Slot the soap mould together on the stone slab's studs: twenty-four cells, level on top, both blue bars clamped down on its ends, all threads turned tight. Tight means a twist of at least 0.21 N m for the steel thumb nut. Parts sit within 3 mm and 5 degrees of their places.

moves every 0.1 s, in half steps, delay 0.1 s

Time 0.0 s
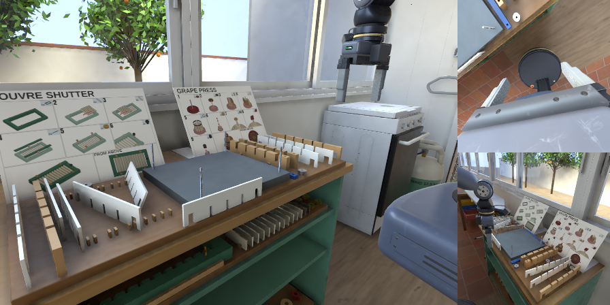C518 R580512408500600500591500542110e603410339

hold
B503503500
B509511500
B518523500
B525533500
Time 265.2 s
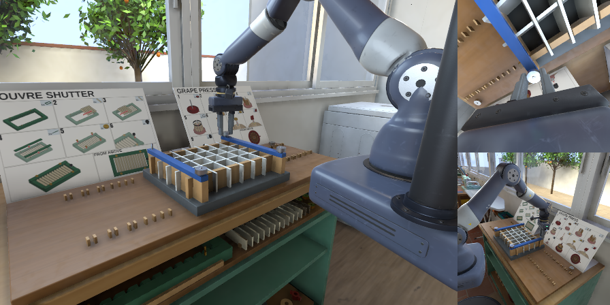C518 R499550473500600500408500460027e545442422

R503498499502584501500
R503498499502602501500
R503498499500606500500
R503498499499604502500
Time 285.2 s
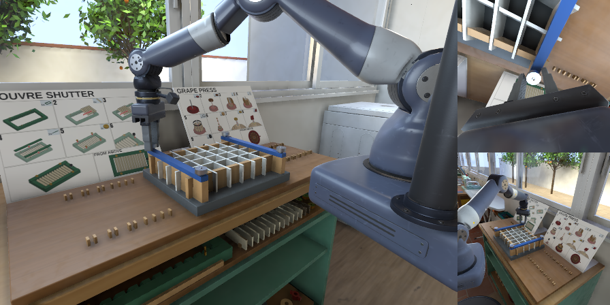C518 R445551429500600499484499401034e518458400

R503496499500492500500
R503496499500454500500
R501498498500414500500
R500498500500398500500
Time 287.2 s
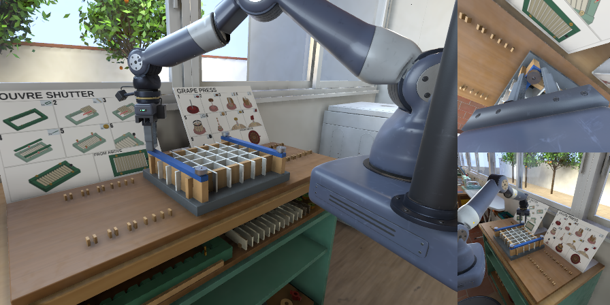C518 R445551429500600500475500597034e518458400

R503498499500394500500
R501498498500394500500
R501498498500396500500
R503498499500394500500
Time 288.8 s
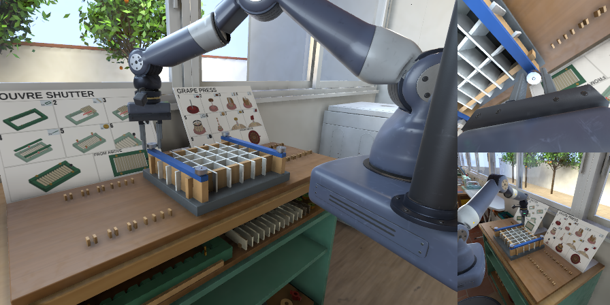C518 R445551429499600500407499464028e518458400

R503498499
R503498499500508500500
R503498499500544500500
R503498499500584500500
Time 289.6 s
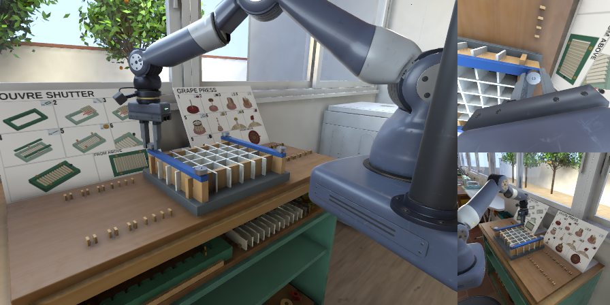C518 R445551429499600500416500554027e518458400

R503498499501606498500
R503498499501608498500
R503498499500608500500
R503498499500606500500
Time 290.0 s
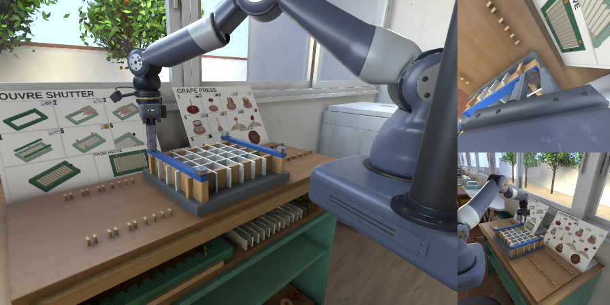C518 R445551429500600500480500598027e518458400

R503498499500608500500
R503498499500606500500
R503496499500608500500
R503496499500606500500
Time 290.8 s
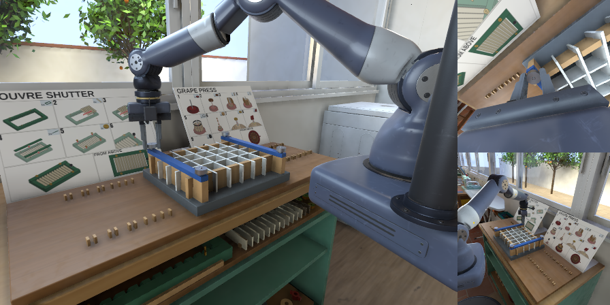C518 R445551429500600499597500526027e518458400

R503496499500608500500
R503496499500608500500
R503496499501608498500
R503496499501608498500
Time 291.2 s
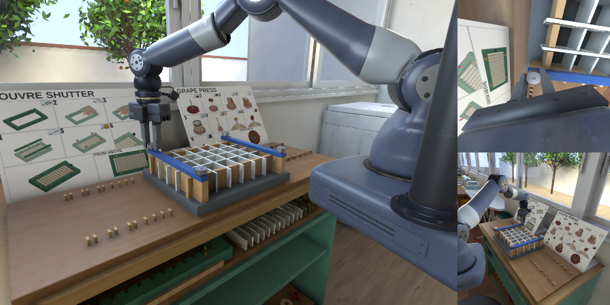C518 R445551429499600499580500439027e518458400

R503496499500606500500
R503496499500606500500
R503496499500606500500
R503496499500598500500
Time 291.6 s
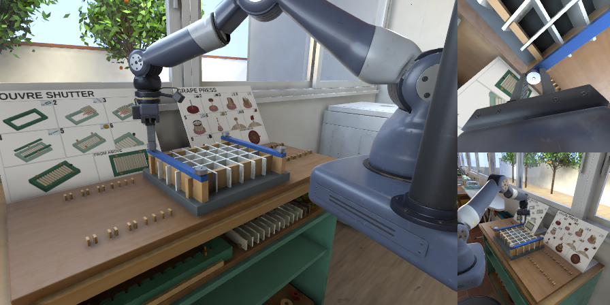C518 R445551429499600499512500401027e518458400

R503496499500564500500
R503496499500524500510
R503496499500504500507
hold
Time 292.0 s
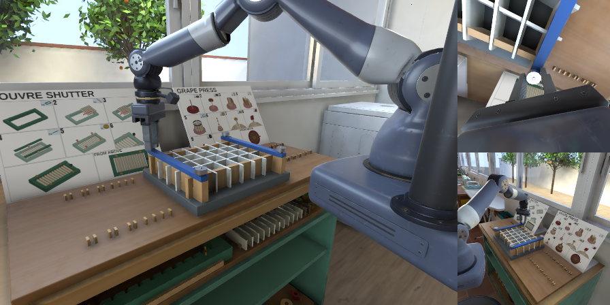C518 R445551429499600500484499401035e518458400

hold
R503500499500492500500
R503498499500456500500
R503498499500416500500
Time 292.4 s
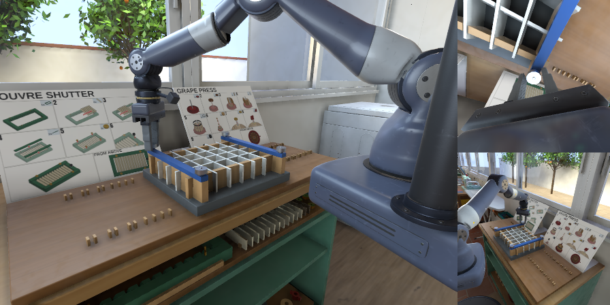C518 R445551429499600499490499401034e518458400

R501498498500398500500
R501498498500398500500
R503498499500396500500
R503498499499394502500
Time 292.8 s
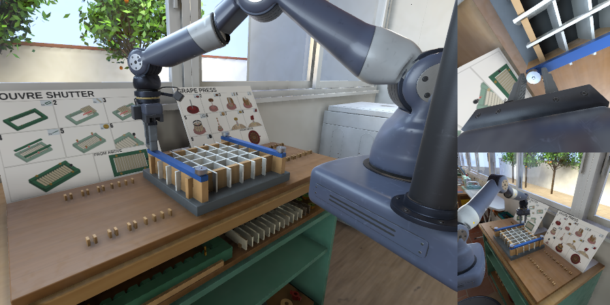C518 R445551429500600500560500420034e518458400

R503498499499396502500
R503498499500398500500
R503498499500396500500
R503498499500396500500
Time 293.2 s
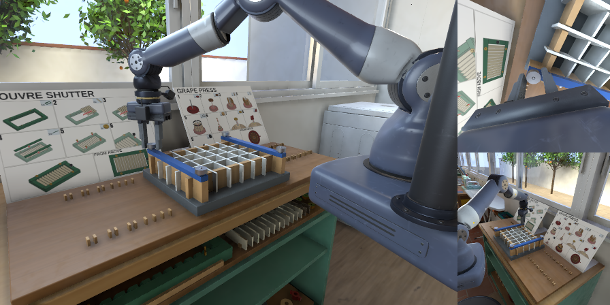C518 R445551429500600499599500487034e518458400

R502498501500398500500
R502498501500396500500
R503498499500396500500
R503498499500396500500
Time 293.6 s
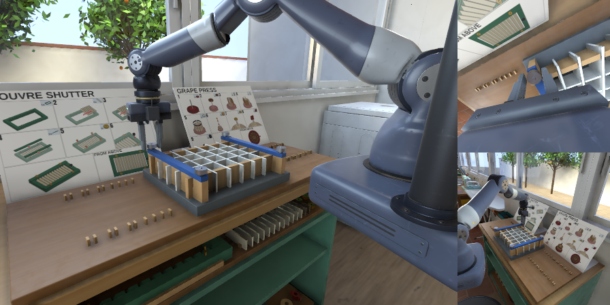C518 R445551429500600500573500568034e518458400

R503498499500396500500
R503498499500398500500
R503498499500398500500
R503498499500396500500
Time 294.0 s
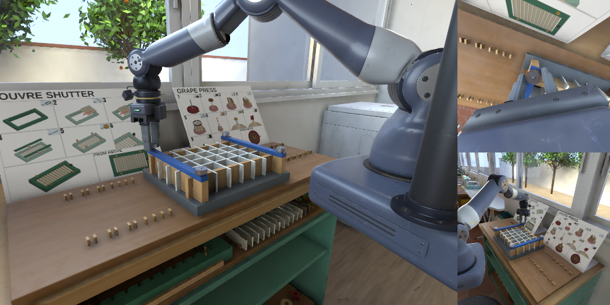C518 R445551429500600500504500600034e518458400

R503498499500396500500
R503496499500394500500
R503496499500396500500
R503498499500396500500
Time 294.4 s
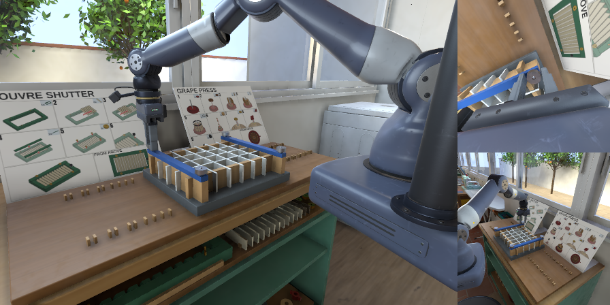C518 R446551429500600500440500580034e518458400

R501498498500396500500
R500498500500402500500
R502498501500440500500
R503498499500480500500
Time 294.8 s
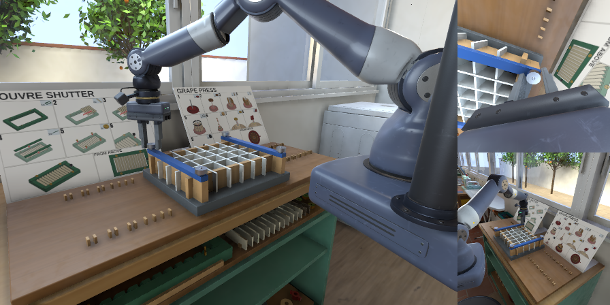C518 R445551429500600500402500517034e518458400

R503498499
hold
R503498499499500502466
hold
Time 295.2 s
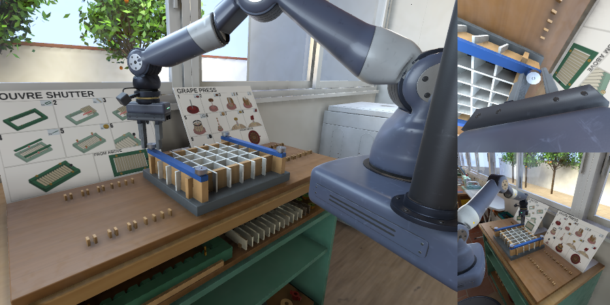C518 R445551429500600500401500516031e518458400

hold
hold
R503498499500508500500
R503498499500544500500
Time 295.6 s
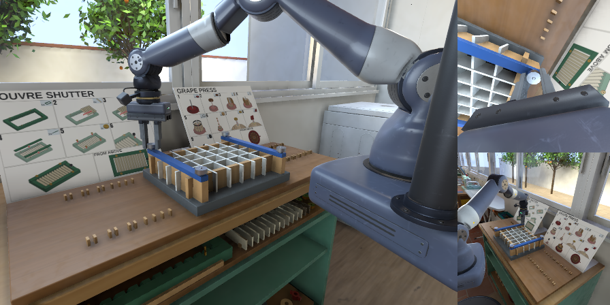C518 R445551429500600500401500516027e518458400

R503498499500582500500
R503498499500600500500
R503498499500604500500
R503498499500604500500
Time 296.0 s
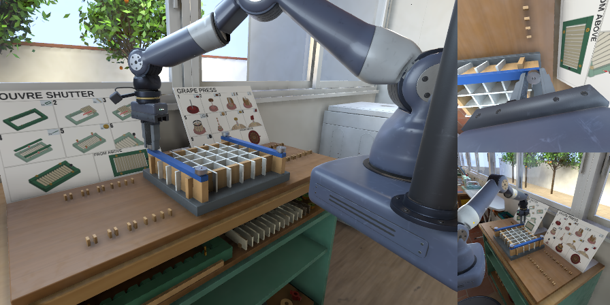C518 R445551429500600500429500570027e518458400

R503498499500604500500
R503498499500604500500
R503498499500604500500
R503498499500604500500
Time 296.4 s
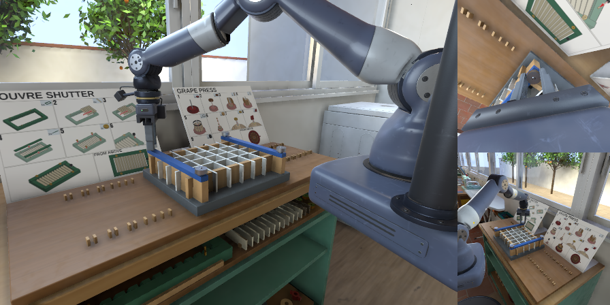C518 R445551429500600500499500600027e518458400

R503498499500604500500
R503498499500604500500
R503498499500602500500
R503496499500604500500
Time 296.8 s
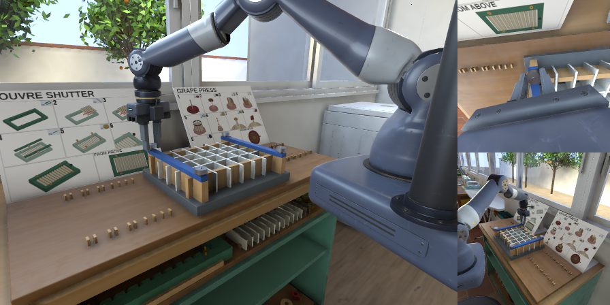C518 R445551429500600500570501571027e518458400

R503496499500604500500
R503496499500606500500
R503496499500604500500
R501496498500602500500
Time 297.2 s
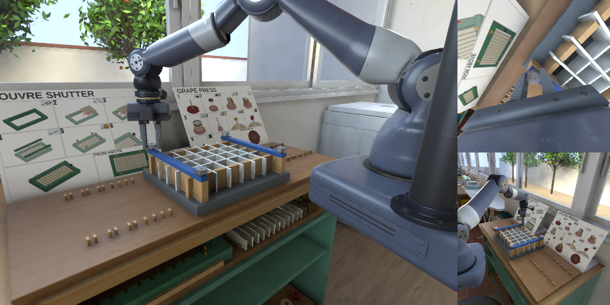C518 R445551429499600500600501491027e518458400

R501496498500604500500
R501496498500604500500
R501496498500604500500
R501496498500602500500
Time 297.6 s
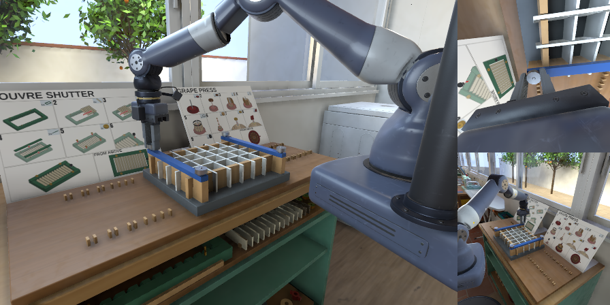C518 R446551429499600500571500430027e518458400

R501496498500604500500
R501496498500606500500
R501496498500598500500
R501496498500560500500
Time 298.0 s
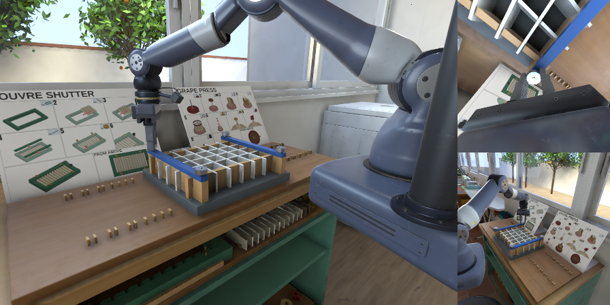C518 R446551429500600500502500400027e518458400

R501496498500522500510
R501496498500502500507
hold
hold
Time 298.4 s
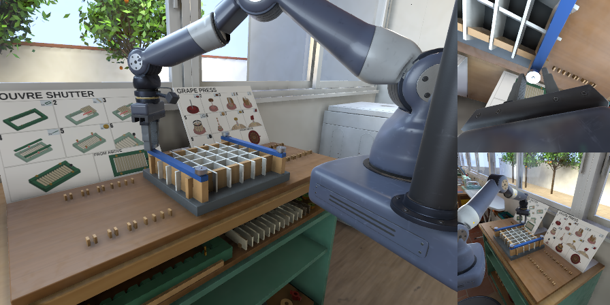C518 R445551428500600500484500401034e518458400

R503498499500492500500
R503498499499456502500
R503498499499416502500
R502498501500398500500
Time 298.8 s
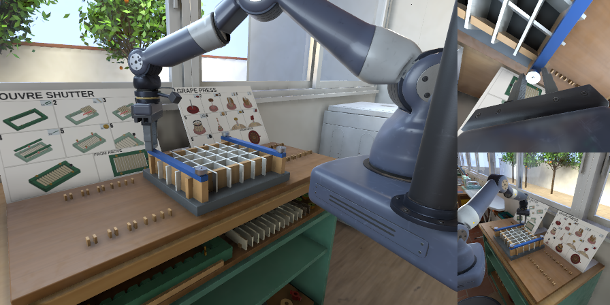C518 R445551428499600499507499400034e518458400

R502498501500394500500
R503498499500394500500
R503498499500394500500
R503498499500392500500
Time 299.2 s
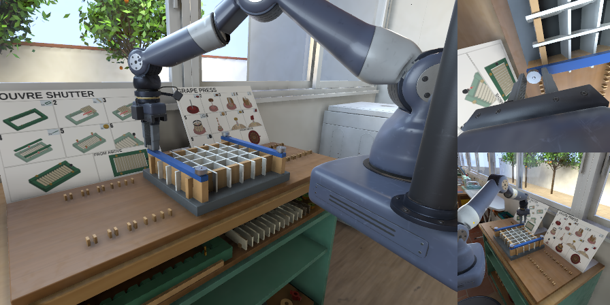C518 R445551429500600500583500444034e518458400

R503498499500394500500
R503498499499394502500
R503498499499396502500
R503498499500396500500
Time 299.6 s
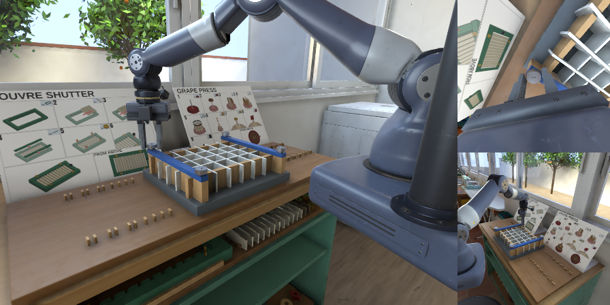C518 R445551429499600499599501511034e518458400

R503498499500392500500
R503498499500392500500
R502498501500394500500
R503498499500394500500
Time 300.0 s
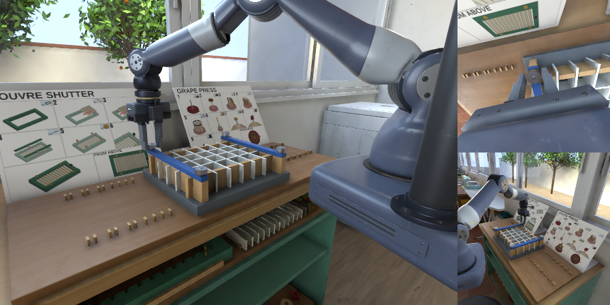C518 R445551429500600499553501585034e518458400

R503498499500394500500
R503498499500394500500
R503498499500394500500
R503498499500392500500
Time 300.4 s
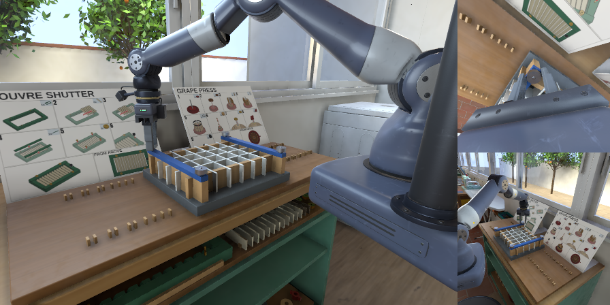C518 R445551429500600500486500599034e518458400

R503498499500392500500
R503498499500392500500
R503498499500394500500
R500496500499394502500
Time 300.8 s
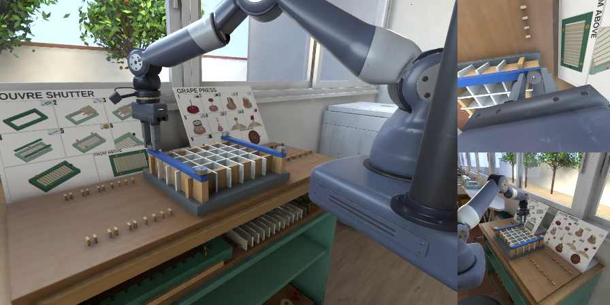C518 R446551429500600500413500549034e518458400

R500498500499396502500
R503498499500396500500
R503498499500400500500
R503498499500438500500
